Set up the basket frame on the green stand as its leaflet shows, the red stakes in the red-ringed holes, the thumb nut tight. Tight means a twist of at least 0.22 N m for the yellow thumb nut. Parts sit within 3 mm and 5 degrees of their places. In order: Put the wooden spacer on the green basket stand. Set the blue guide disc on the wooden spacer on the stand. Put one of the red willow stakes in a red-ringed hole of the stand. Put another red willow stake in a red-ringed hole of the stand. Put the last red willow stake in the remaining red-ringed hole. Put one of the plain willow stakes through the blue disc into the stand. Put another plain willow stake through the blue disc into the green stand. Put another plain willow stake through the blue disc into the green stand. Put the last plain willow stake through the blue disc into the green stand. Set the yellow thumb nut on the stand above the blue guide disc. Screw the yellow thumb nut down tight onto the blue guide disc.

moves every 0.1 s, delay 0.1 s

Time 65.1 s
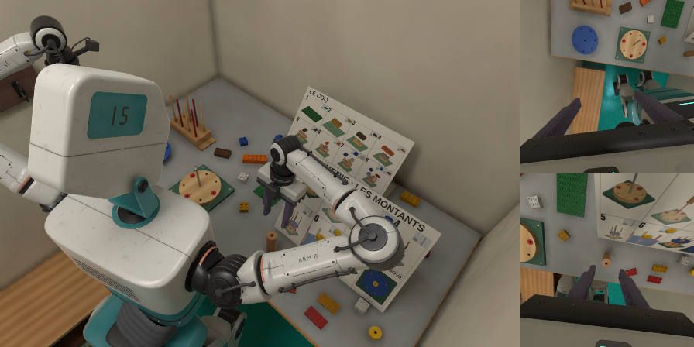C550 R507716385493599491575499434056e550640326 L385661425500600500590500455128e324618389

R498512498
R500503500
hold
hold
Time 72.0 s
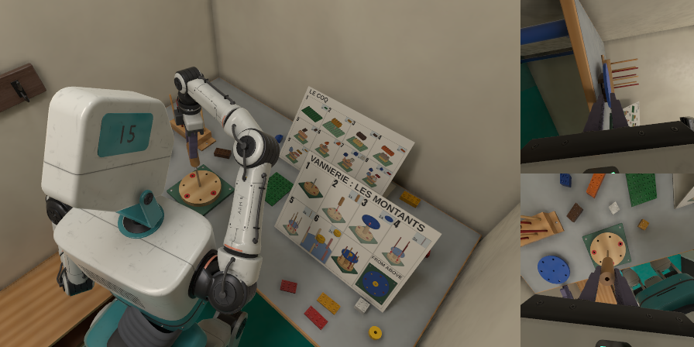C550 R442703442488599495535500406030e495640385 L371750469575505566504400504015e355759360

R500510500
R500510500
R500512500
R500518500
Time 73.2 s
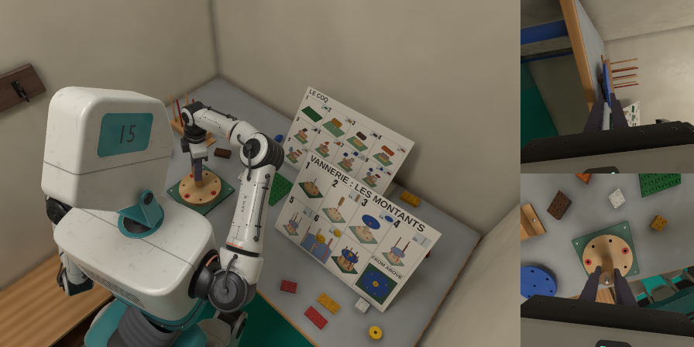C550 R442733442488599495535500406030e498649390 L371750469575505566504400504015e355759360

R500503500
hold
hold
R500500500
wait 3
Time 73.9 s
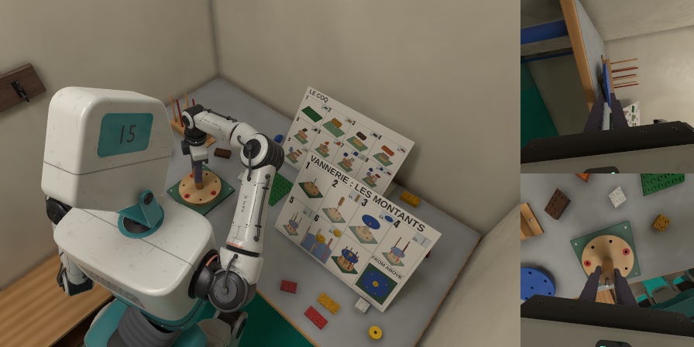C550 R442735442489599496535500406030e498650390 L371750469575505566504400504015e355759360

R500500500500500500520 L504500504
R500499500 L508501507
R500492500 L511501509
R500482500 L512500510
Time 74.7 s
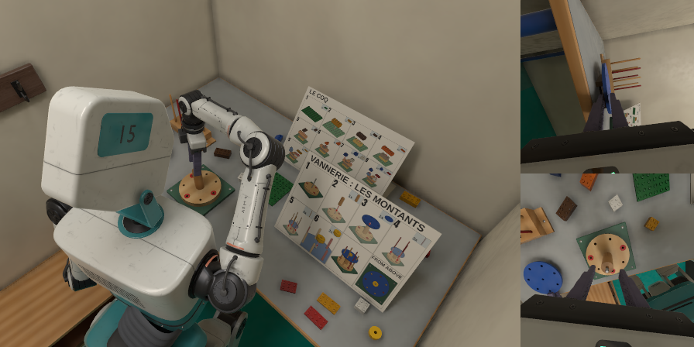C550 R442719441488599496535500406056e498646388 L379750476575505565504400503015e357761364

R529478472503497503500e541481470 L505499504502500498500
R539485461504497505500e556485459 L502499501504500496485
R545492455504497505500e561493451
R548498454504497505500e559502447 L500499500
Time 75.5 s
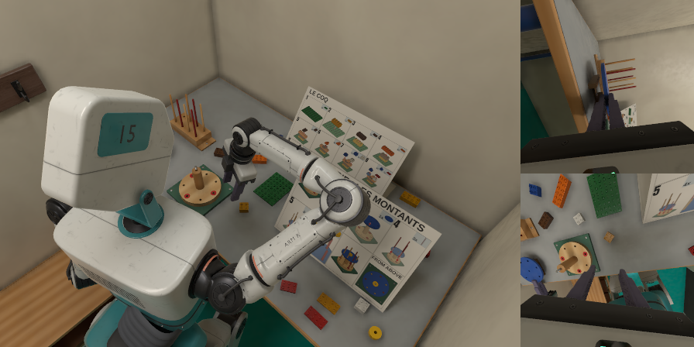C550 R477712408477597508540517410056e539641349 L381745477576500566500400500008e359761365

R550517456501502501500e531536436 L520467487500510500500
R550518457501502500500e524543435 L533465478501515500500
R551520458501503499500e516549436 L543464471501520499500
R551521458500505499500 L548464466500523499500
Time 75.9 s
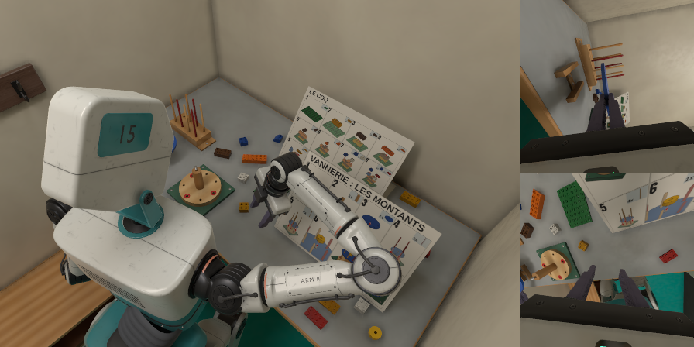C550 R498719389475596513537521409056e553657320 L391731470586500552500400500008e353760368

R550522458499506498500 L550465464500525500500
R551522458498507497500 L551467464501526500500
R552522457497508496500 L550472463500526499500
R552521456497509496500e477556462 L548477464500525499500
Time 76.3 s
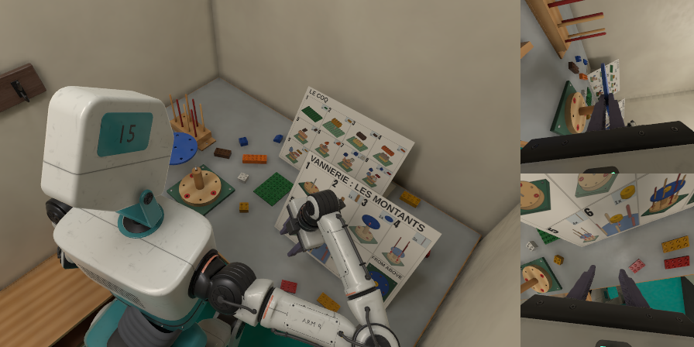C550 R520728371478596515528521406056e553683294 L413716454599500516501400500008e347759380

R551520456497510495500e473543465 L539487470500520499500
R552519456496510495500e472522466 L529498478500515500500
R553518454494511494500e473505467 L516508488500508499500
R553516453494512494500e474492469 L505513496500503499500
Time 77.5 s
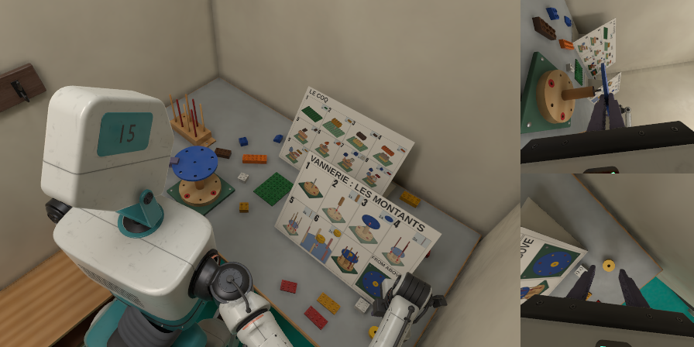C550 R576744318499600501486501401056e528687261 L429716442599500487500400500008e349758390

R501510499
hold
hold
hold
L500504500
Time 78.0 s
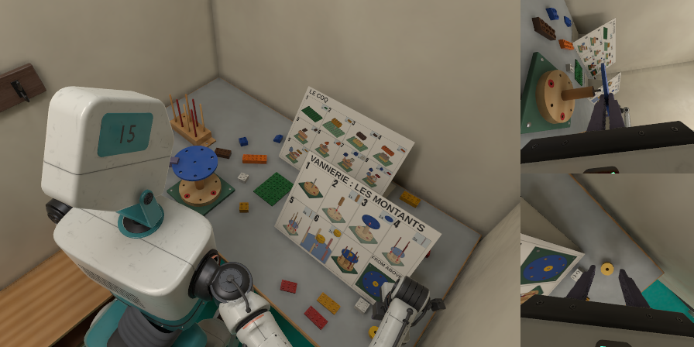C550 R576748318500600500486500401056e527687261 L429715442599500487500400500008e349759390

L499508500
L499510500
L500509500
L500510500
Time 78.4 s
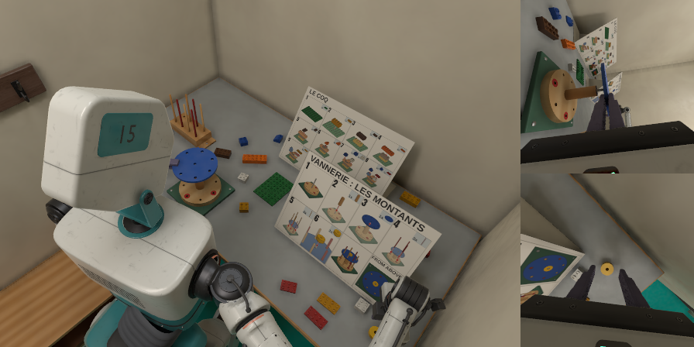C550 R576748318500600500486500401056e527687261 L429718442599500487500400500008e349759389

L500511500
L500511500
L500510500
hold
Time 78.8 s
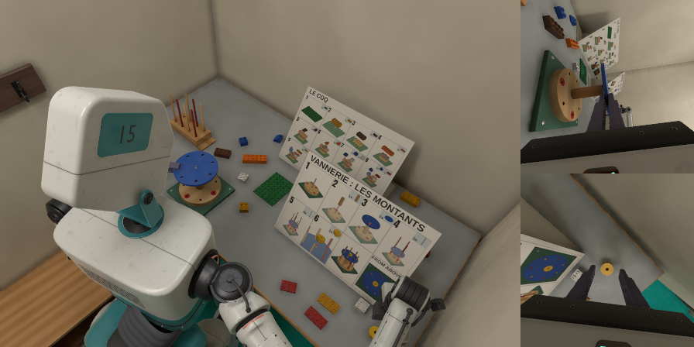C550 R576748318500600500486500401056e527687261 L429723442599500487500400500008e350760386

hold
L500500500
hold
L500500500500500500512
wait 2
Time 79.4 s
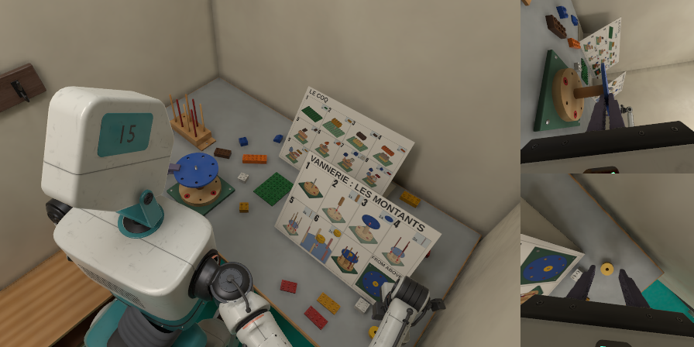C550 R576748318500600500486500401056e527687261 L429724442599500487500400500008e350760385

hold
L499500500
L492500501
L483500503500501501504
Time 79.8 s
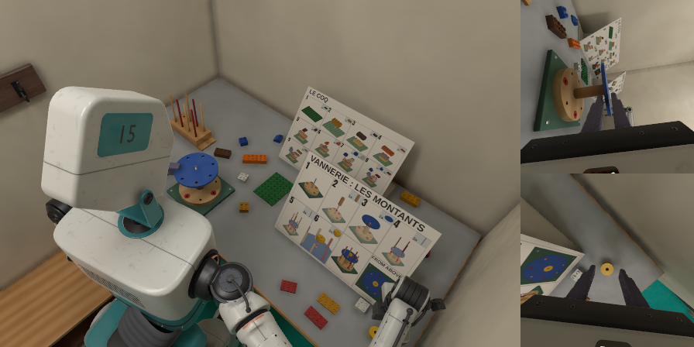C550 R576748318500600500486500401056e527687261 L429724442599500487500400500020e350760385

L474500505
L470498508500503502500
L479493517501510507500
L491487527502516513500
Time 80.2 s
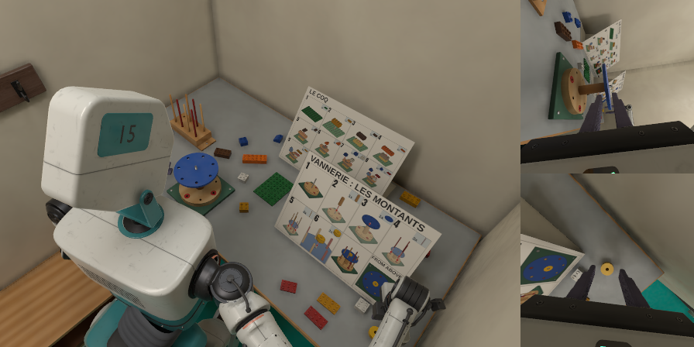C550 R576748318500600500486500401056e527687261 L419724444599501485501400500024e344757388

L501485533504515517500
L507485534506511519500e482446572
L510485535507508521500e484438564
R500501500 L510487537510504522500e501443556
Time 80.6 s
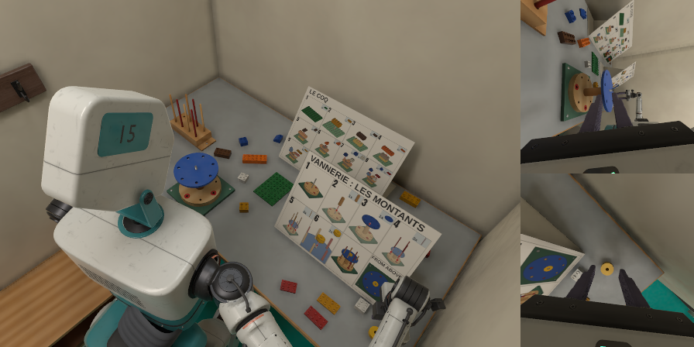C550 R576747318500600500486500401056e527687261 L418718457590525465524403492024e337740420

L512488539512501522500
L514488541514498524500
L515488543517495526500
L516489543518491527500e525446529
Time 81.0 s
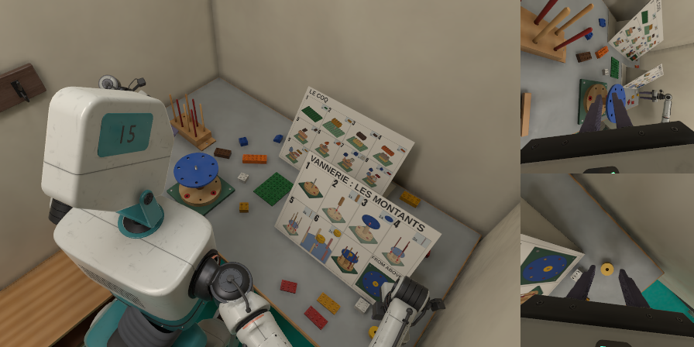C550 R576748318500600500486500401056e527687261 L423712474574559468554420476024e343717442

L515490542518488527500e521443522
L513491540518487527500e523445516
L512493538517486527500e528448512
L511496535516484526500e532452507
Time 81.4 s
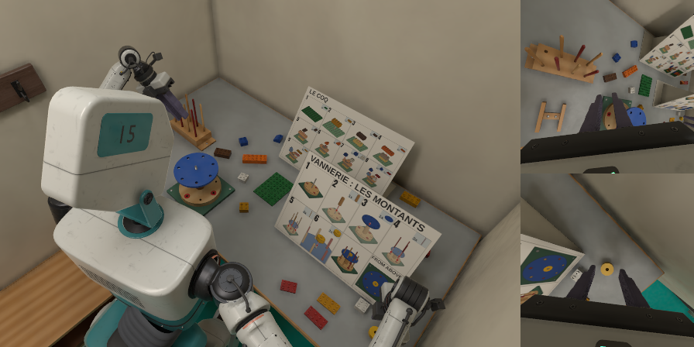C550 R576748318500600500486500401056e527687261 L428708492545589496585456470024e354693453

L510499532515483525500e536456503
L507506524512486520500e529469500
L505514514509491513500e518487500
L503526506505496507500e506505501
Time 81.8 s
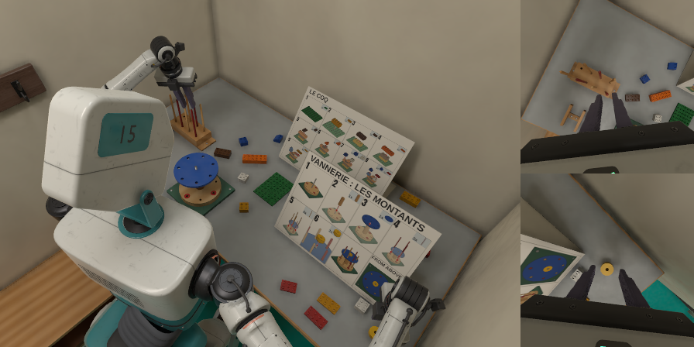C550 R576748318500600500486500401056e527687261 L431707505509597521599494487024e368674454

L502532502
L501529500
L501523499
L501513499
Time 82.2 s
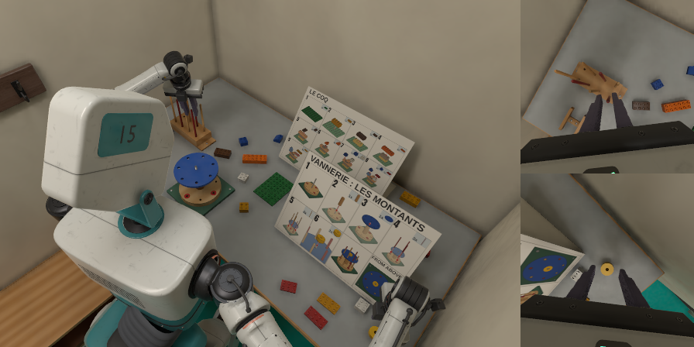C550 R576748318500600500486500401056e527687261 L432719507501597526600501490024e368678455

L501505499
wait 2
L500500500500500500476
hold
L500500500
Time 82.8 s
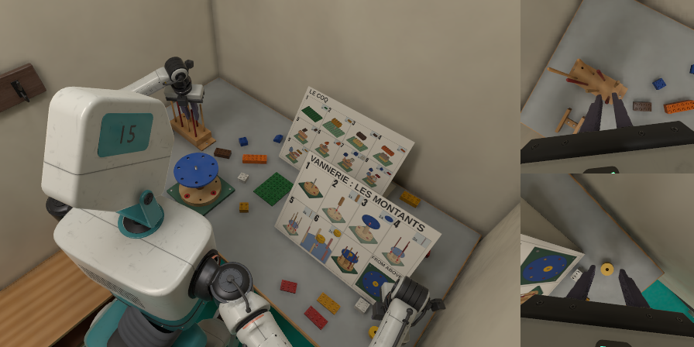C550 R576748318500600500486500401056e527687261 L432723507502597526600501490024e368680455

hold
hold
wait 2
L500495500
L500486501
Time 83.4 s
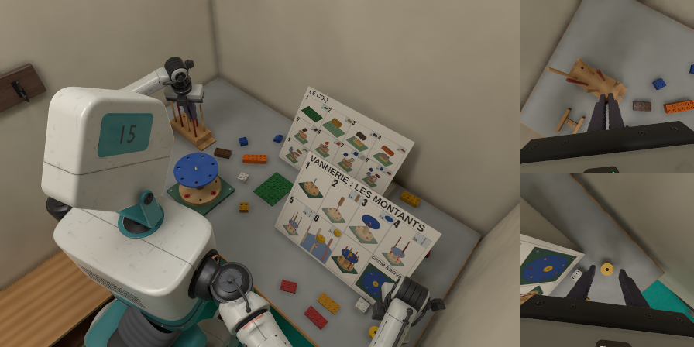C550 R576748318500600500486500401056e527687261 L432723507502597526600501490006e368680455

L500470501
L500456501
L503450495501502500500e509469495
L506452486500506500500e505462492
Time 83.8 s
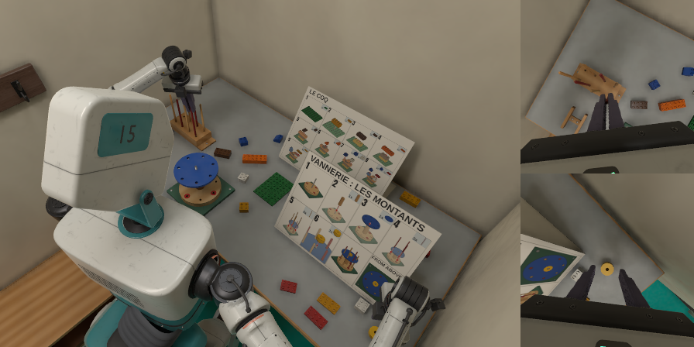C550 R576748318500600500486500401056e527687261 L432711507502597526600501490006e371674454

L511459471500512500500e495463489
L517467455500518500500e489468488
L519476445500521500500e488477490
L520483440500522500500e491483492
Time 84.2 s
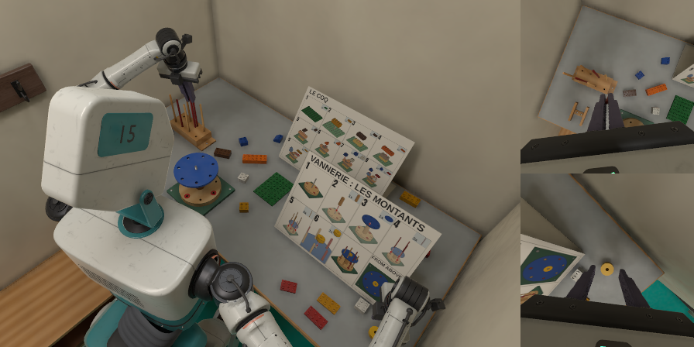C550 R576748318500600500486500401056e527687261 L437692495507596526596501473006e369658450

L521488438499523500500e494484492
L522490437499522499500e499487494
L522491437499521499500e504491496
L522492437499519500500e510491496
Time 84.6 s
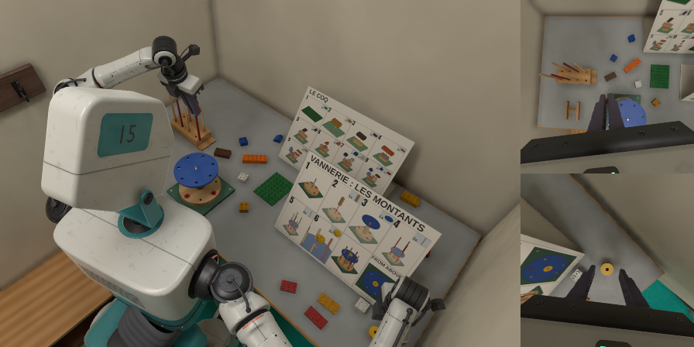C550 R576748318500600500486500401056e527687261 L446686468515596524582501443006e367651447

L520492440499516500500e514490495
L519491445499513499500e516489494
L514492458499508499500
L509494473499504500500
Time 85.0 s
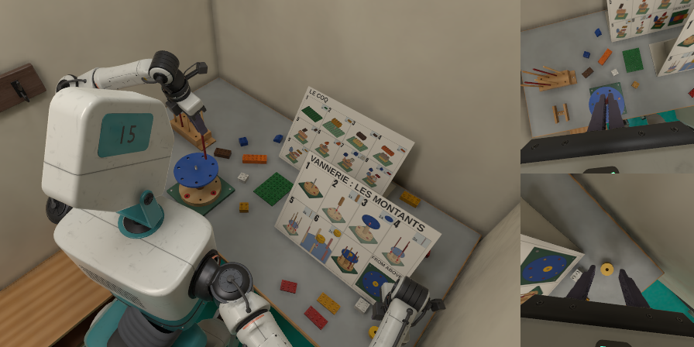C550 R576748318500600500486500401056e527687261 L454682443521596519566501425006e372646444

L505497487
L502499496
hold
hold
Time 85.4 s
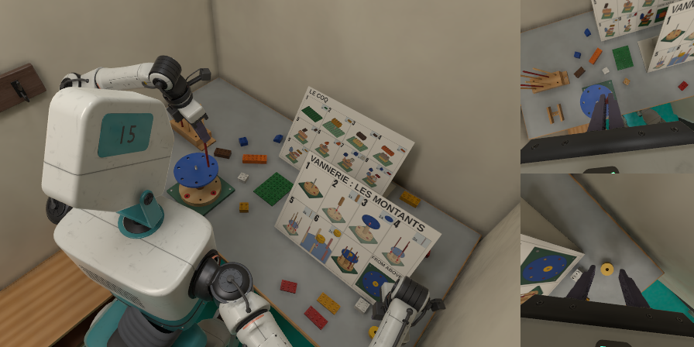C550 R576748318500600500486500401056e527687261 L456680435521596518563500423006e375644443

hold
L500505500499500501500
L499509500499500502500
L499511500499500502500
L499510499498500502500
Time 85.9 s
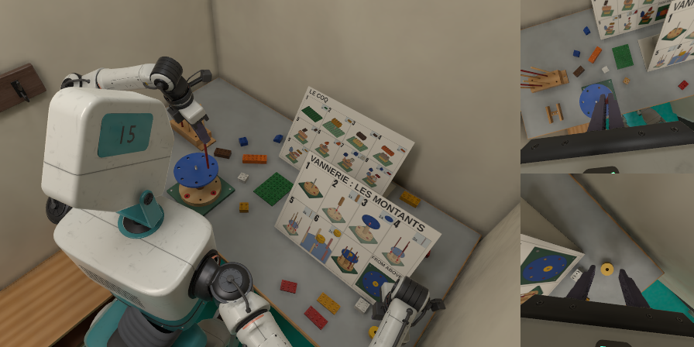C550 R576748318500600500486500401056e527687261 L456682435520597517563500423006e376645444

L499506500
L500502500
hold
hold
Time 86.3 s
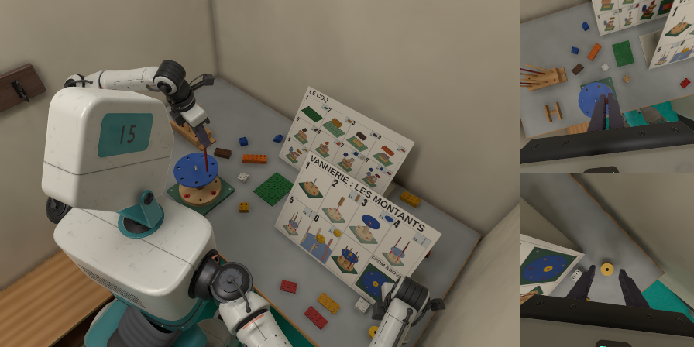C550 R576748318500600500486500401056e527687261 L456685435518597515563500423006e376646444

L500502500
L500504500
L500505500
L500505500
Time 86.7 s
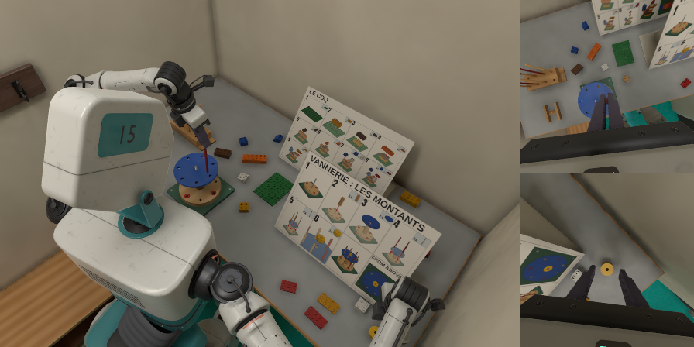C550 R576748318500600500486500401056e527687261 L456686435518597515563500423006e376647445

L500506500
hold
hold
L500500500
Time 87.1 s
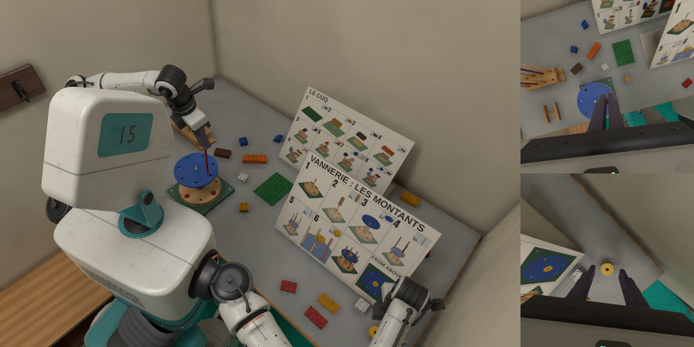C550 R576748318500600500486500401056e527687261 L456688435518597515564500423006e376648445

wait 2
L500506500
L500514500
L500529500
L500542500e495515508
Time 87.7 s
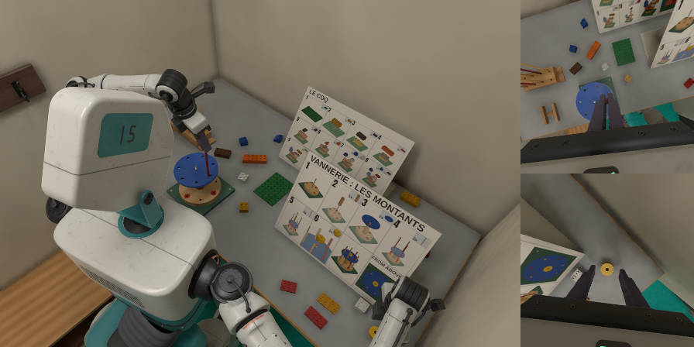C550 R576748318500600500486500401056e527687261 L456693435518597515563500423006e375649446

L500543500
L498552499
L499545500
L497537499
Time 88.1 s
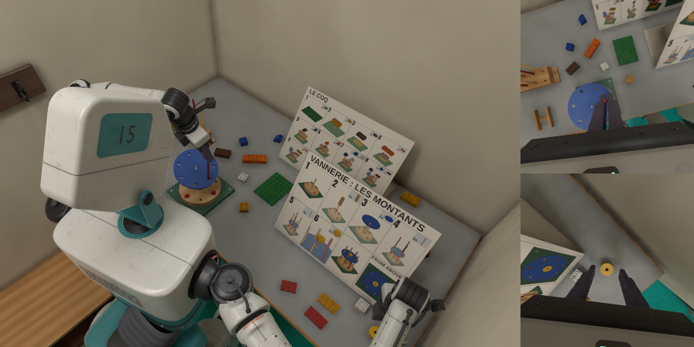C550 R576748318500600500486500401056e527687261 L457705435520596517564500423007e374654448

L497533498
L496532498
L496528498
hold
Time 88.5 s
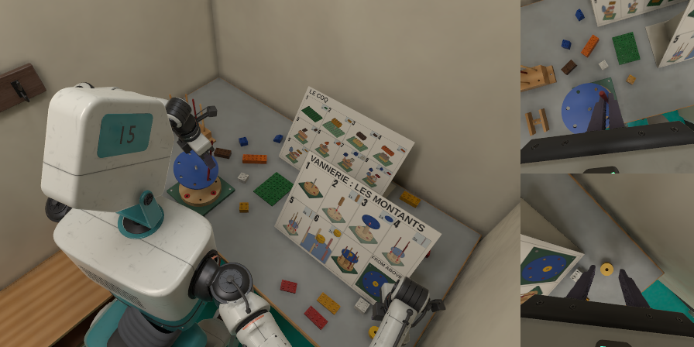C550 R576748318500600500486500401056e527687261 L457711435521596517564500423007e373657450

hold
hold
L495510499
L495501499
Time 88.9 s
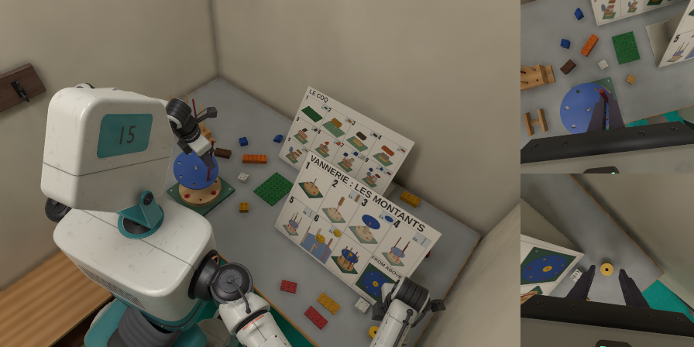C550 R576748318500600500486500401056e527687261 L457712435521596516564499423007e373658450

L495485500
L497468501
L500458500e504477490
L500457500
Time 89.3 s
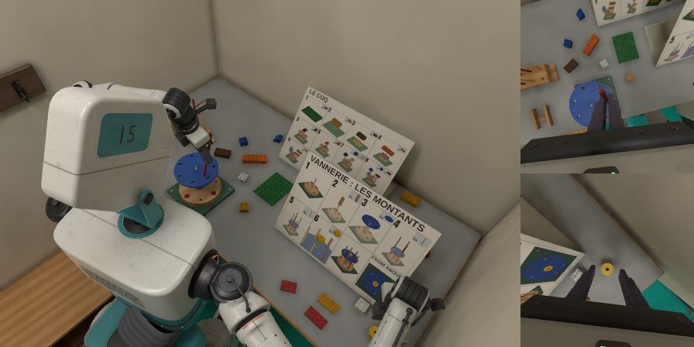C550 R576748318500600500486500401056e527687261 L456702435518597515564500423007e374655449

R500500500 L500457500
L500460500
L500469500
L500479500
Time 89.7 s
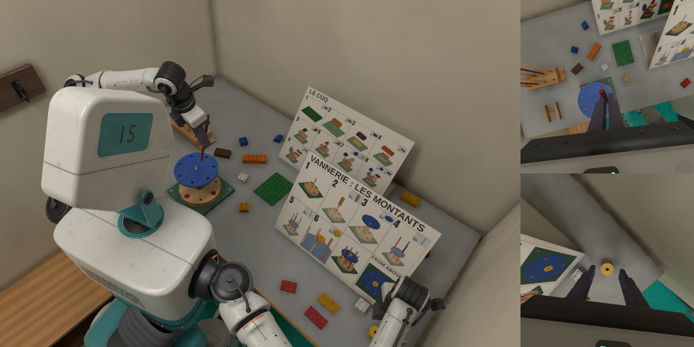C550 R576748318500600500486500401056e527687261 L456684435518597515563500423007e376647445

L500490500
L500497500
hold
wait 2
L501505500502500498500
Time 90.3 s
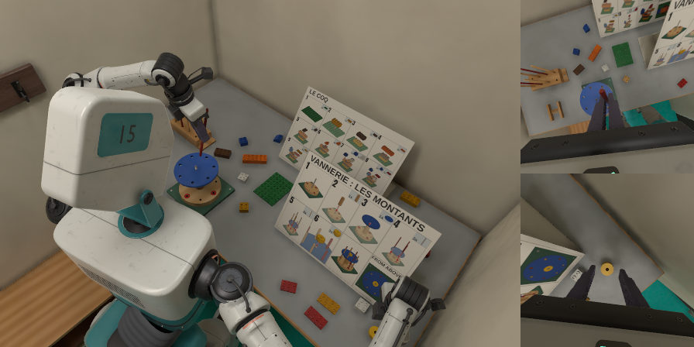C550 R576748318500600500486500401056e527687261 L456680435518597515563500423007e377644443

L501509501503500497500
L500511501503500496500
L501511501503500496500
L501511500
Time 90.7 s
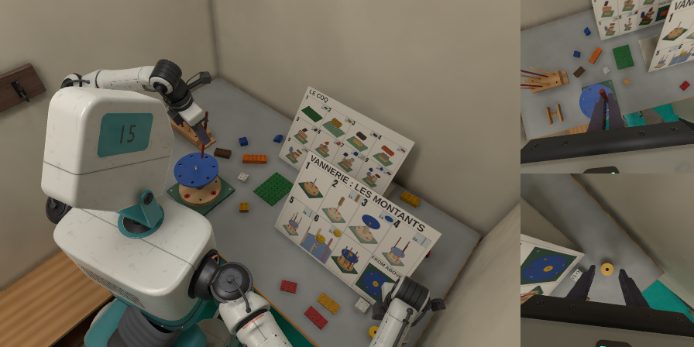C550 R576748318500600500486500401056e527687261 L456683435522596519564500423007e374646444

L500512501
L500518500500500500500
L500525500e496508504
L500536500e495512506
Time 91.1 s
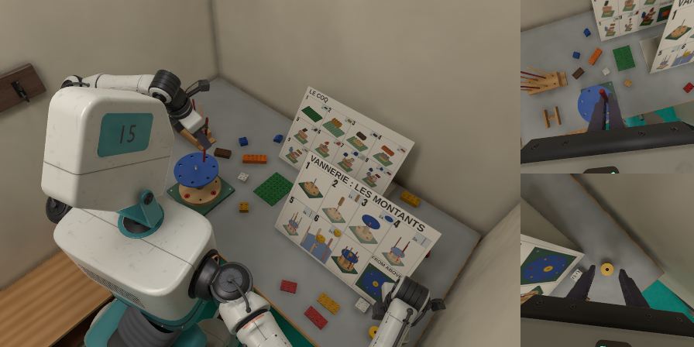C550 R576748318500600500486500401056e527687261 L456689435524595520563500423007e373648446

L500544500e496518509
L500539500e497516508
L500528500
L499520500
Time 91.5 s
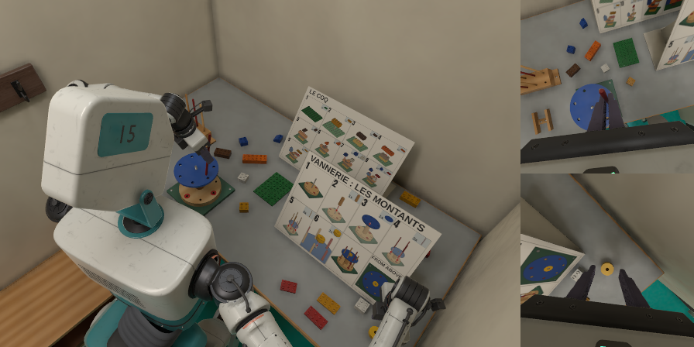C550 R576748318500600500486500401056e527687261 L457706436524595520563500423007e371655449

L499517500
L500517499
L500521499
L499521499
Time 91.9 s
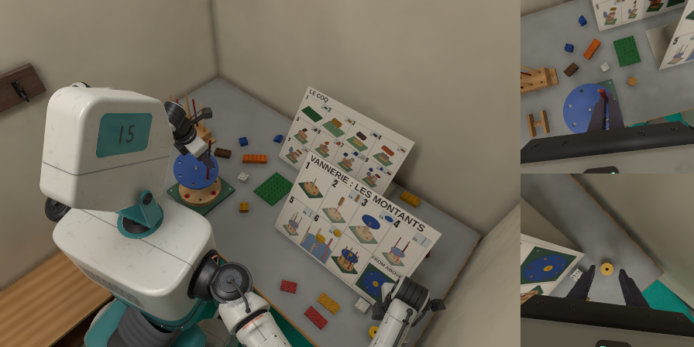C550 R576747318500600500486500401056e527687261 L457711436525594522564501423007e371657450

hold
L497518498
hold
L498516498
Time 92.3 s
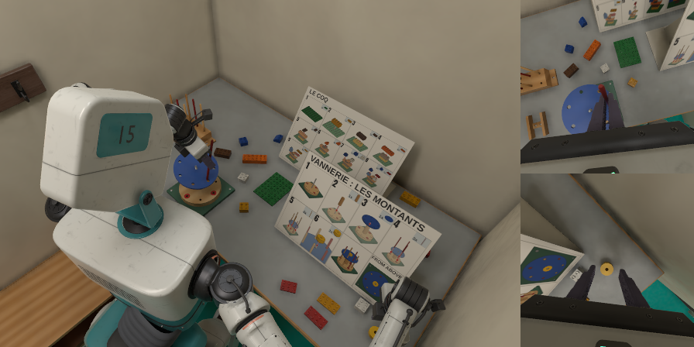C550 R576748318500600500486500401056e527687261 L457712436526594522564501423007e371657450

L498509498
L498500498
L498484499
L498467500
